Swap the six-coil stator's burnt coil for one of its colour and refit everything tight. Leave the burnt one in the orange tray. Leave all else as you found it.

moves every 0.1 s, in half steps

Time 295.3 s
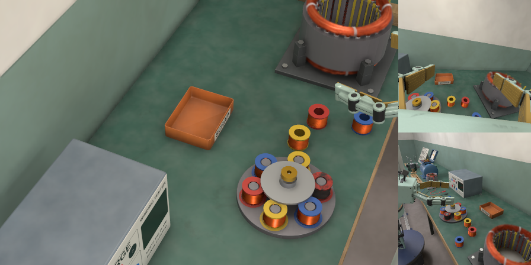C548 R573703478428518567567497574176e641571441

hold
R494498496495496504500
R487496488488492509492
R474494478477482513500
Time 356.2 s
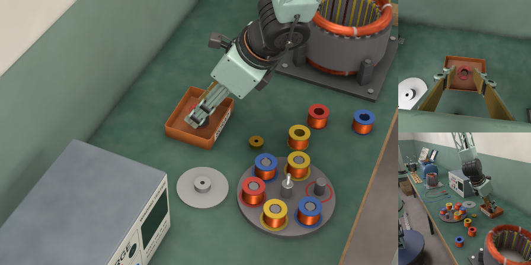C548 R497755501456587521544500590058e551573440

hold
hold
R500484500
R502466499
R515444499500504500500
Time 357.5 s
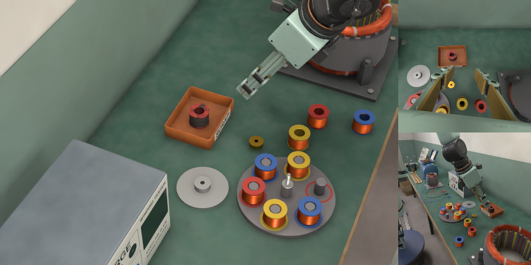C548 R529731500462587530561500579070e573550427

R607504496497520499500
R606514497499518496500
R601520496499516496500
R593526497499514496500
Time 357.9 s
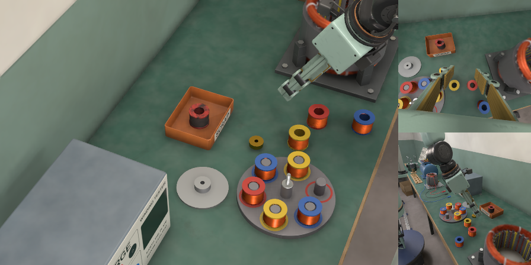C548 R549733499465587534570500571070e586549428

R580530497499512498500
R555524498499508498500
R534518500
R515510501
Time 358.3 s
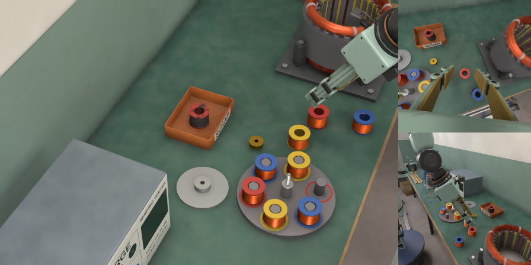C548 R565738499467588536575501566070e594552432

R504504500
hold
hold
R495516504499502498496
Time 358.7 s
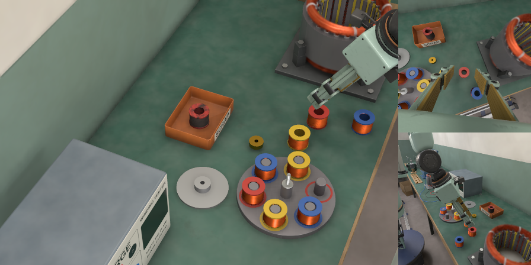C548 R565739499468588535575500566070e594552432

R493534509499500498494
R490550512
R492554512
R495550508
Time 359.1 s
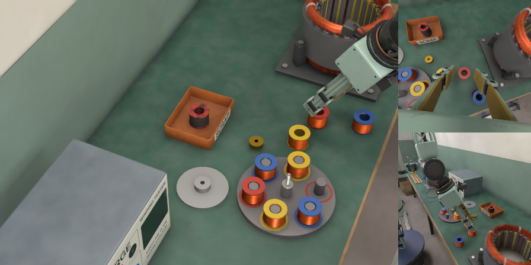C548 R564748501469588535575500566064e592560438

R499542503
R500532500503502501500
R500526500
R500514500
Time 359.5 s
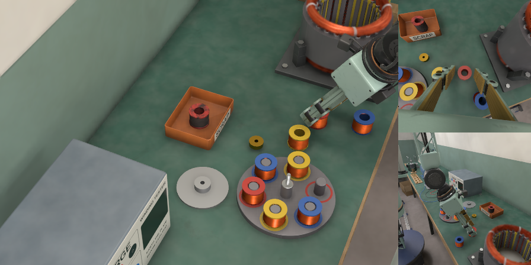C548 R563756501469588536575500566064e591567444

hold
hold
R500500500500500500470
hold
hold
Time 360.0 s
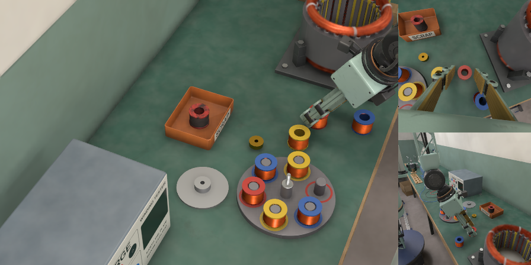C548 R563756501469588536575500566064e591567444

hold
hold
hold
hold
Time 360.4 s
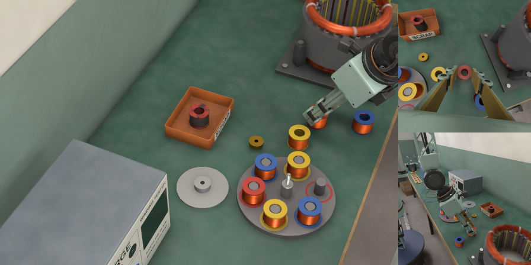C548 R563756501469588536575500566045e591567444

hold
R500482500500498500500
R500460496500496500500
R499438475499492498500
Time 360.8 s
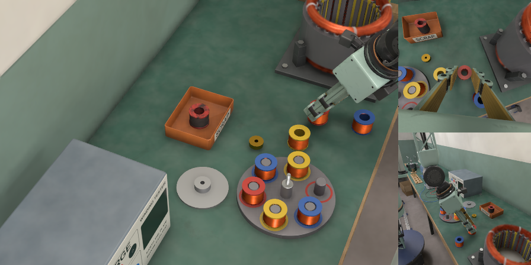C548 R563751500468588535574500567045e592564442

R495432453499486498500
R493440430500480500500
R493454413499474503500
R491470403497472503500
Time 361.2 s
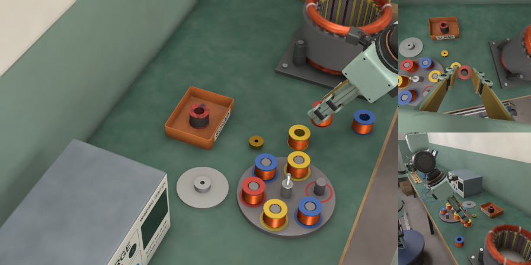C548 R562739485464588531563498577045e593551430

R491480397496472501500
R489492397496472501500
R488500395496472501500
R490508401496474501500
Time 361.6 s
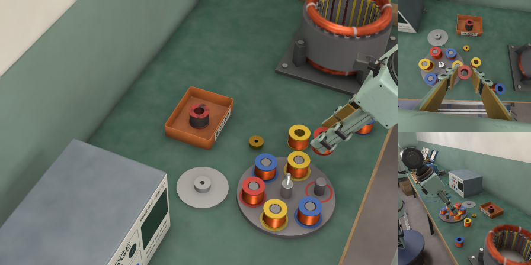C548 R560737463459588524547498588045e595546425

R491516407496478501500
R494522432496484501500
R495524457
R496516478496496501500
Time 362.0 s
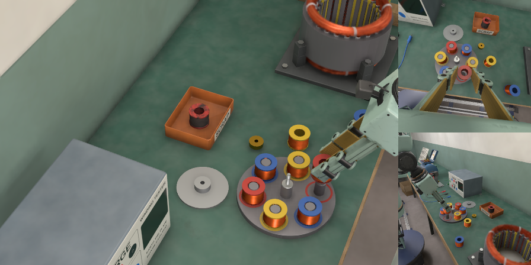C548 R558741450457588519539499592045e595548428

hold
hold
hold
R502508499
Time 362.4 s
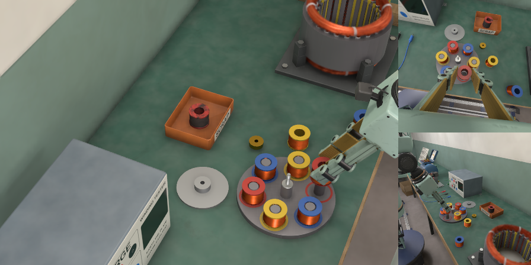C548 R558741450456588518539500592045e595549429

R502514499
R501516502
R500514500
R500520500
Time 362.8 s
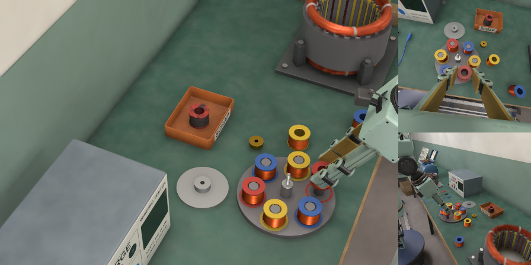C548 R558745450456588518539500592045e596552432

R500526500
R500528500
R502528499
R502526499
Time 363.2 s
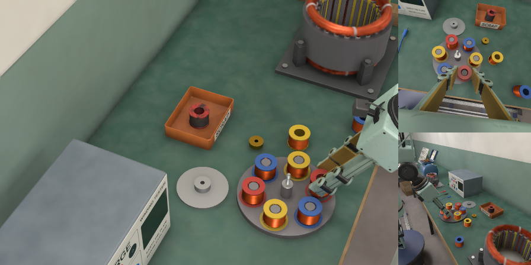C548 R559752450456588518539500592045e595558437

R500518500
R500510500
hold
hold
R500502500500500500510
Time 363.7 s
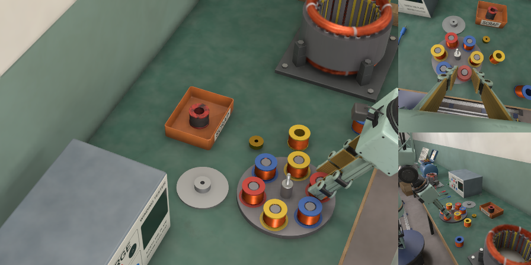C548 R559753450456588518539500592045e595561440

hold
hold
hold
hold
hold
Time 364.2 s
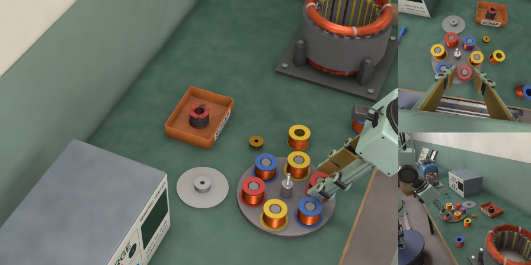C548 R559754450456588518539500592055e595561440

R500484500
R497466499
R485450499
R467446502500498500503
